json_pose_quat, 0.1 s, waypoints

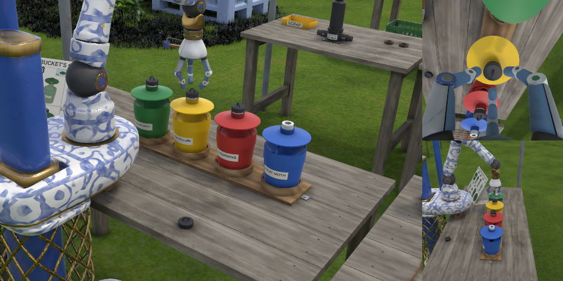R 435 -74 262, 0 0 -100, 96 -27 0, 47, tips 0 -31 147, 27 15 147, -27 16 147. Base. Camera -896 -1062 875, 74 50 -44, 58 -82 4
{"arm": {"position": [0.435, -0.074, 0.262], "rotation": [0.001, 0.796, 0.605, -0.001], "gripper": 0.047, "thumb": [0.000, -0.031, 0.147], "index": [0.027, 0.015, 0.147], "middle": [-0.027, 0.016, 0.147]}, "base": [0.000, 0.000, 0.000]}

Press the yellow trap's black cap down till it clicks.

{"arm": {"position": [0.434, -0.074, 0.262], "rotation": [0.004, 0.797, 0.604, 0.000], "gripper": 0.025, "thumb": [0.000, -0.023, 0.146], "index": [0.020, 0.011, 0.146], "middle": [-0.019, 0.011, 0.146]}, "base": [0.000, 0.001, 0.000]}
